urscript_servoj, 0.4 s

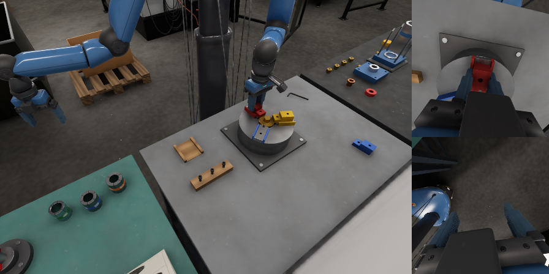R joints 69 26 71 0 -98 -69, 261 -696 122, 0 0 -100, 0 -100 0, 94. L joints -29 -13 120 -1 -107 -127, 316 85 121, 1 1 -100, -40 91 0, 32. Torso joints 845. Base. Camera 939 -213 715, -64 10 -76, 17 99 -1
servoj([1.2098, 0.4603, 1.2419, -0.0002, -1.7024, -1.2100]) # right
rq_move(0) # right
servoj([-0.5145, -0.2277, 2.0924, -0.0093, -1.8611, -2.2140]) # left
rq_move(169) # left
set_torso([0.845])
set_base([0.000, 0.000, 0.0000])

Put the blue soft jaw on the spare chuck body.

servoj([-0.5143, -0.2272, 2.0941, -0.0090, -1.8634, -2.2140]) # left
rq_move(109) # left
set_base([0.000, 0.000, 0.0002])
